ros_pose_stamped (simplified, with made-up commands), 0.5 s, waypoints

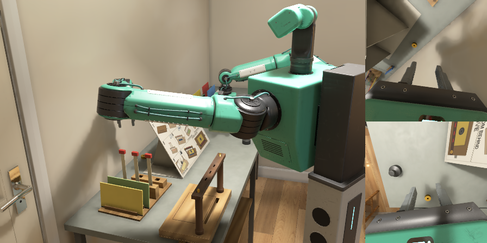R 650 -244 140, 0 1 -100, 75 66 0, 46. L 687 325 235, 39 -23 -89, 46 89 -3, 46. Base. Camera -657 1081 802, 73 -58 -35, -63 -77 -3
right_pose: {position: {x: 0.6496, y: -0.2436, z: 0.1397}, orientation: {x: -0.411, y: -0.912, z: -0.004, w: 0.003}}
right_gripper: {position: 0.0464}
left_pose: {position: {x: 0.6872, y: 0.3247, z: 0.2353}, orientation: {x: 0.226, y: 0.946, z: -0.071, w: 0.222}}
left_gripper: {position: 0.0463}
base: {forward: 0.0000, left: 0.0000, turn_left: 0.000}

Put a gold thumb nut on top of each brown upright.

right_pose: {position: {x: 0.7233, y: -0.3310, z: 0.0754}, orientation: {x: -0.193, y: -0.981, z: -0.009, w: 0.000}}
left_pose: {position: {x: 0.6846, y: 0.3074, z: 0.1340}, orientation: {x: 0.298, y: 0.903, z: -0.118, w: 0.286}}
base: {forward: 0.0001, left: -0.0006, turn_left: -0.001}
